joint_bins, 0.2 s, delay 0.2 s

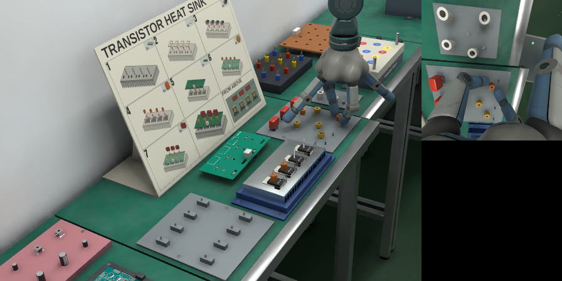R joints 55 -81 9 124 0 47 -119, 432 0 24, 0 0 -100, -82 57 0, 20, tips 0 -20 158, 124 0 138, 0 19 157, -124 0 138. Torso joints 489. Camera -91 1048 659, 56 -65 -51, -78 -62 -6

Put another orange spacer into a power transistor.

128 128 128 128 128 128 128 14 128 130 128 128 128 128 128 126 128 128 128 128 128
